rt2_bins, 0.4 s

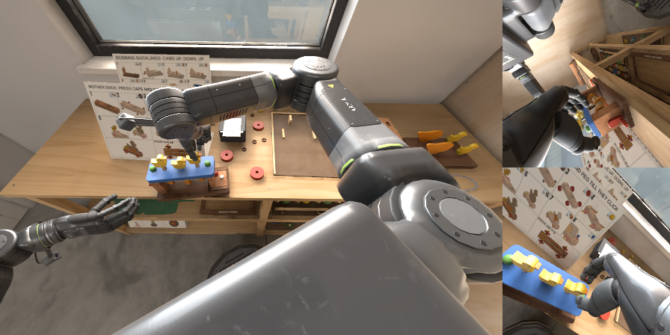R 433 -30 195, -10 7 -99, 92 -38 -12, 29, tips 15 24 124, 24 69 126, 7 69 125, -10 41 61, -22 40 56. L 415 223 113, 70 -65 -31, 70 71 10, 59, tips 15 -10 124, 22 -84 125, 4 -84 125, -12 -85 122, -27 -86 109. Base. Head -27 55. Camera 65 -30 604, 49 -26 -83, -46 -89 1

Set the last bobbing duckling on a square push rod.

0 124 83 153 128 128 128 175 128 128 128 128 128 128 128 128 128 128 128 131 128 128 129 128 128 128 128 128 128 97 128 128 128 128 128 128 128 128 128 128 128 128 128 128 128 128 128 128 128 128
